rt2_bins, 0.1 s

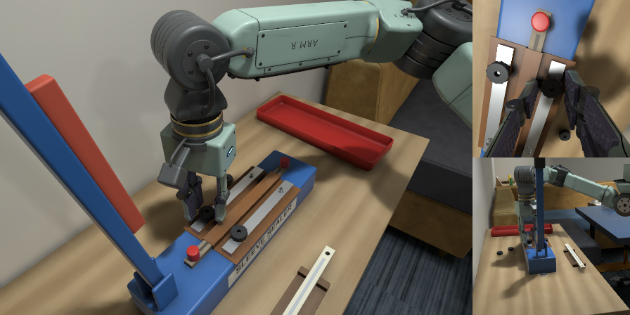R 672 237 96, 0 0 -100, 89 46 0, 33. Base. Camera 394 417 461, 58 -51 -63, -67 -74 -2

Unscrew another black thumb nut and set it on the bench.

0 128 128 127 128 128 128 223 128 128 128
